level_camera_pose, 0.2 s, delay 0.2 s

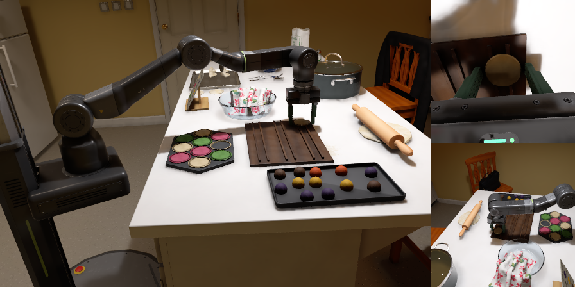R 278 476 1169, 0 100 0, 100 0 -4, 69. Base. Camera 503, -3 42 91, 100 7 0
R569619542500600500600500496069 B500500500

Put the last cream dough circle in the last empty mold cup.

R569618543499600500599501485072
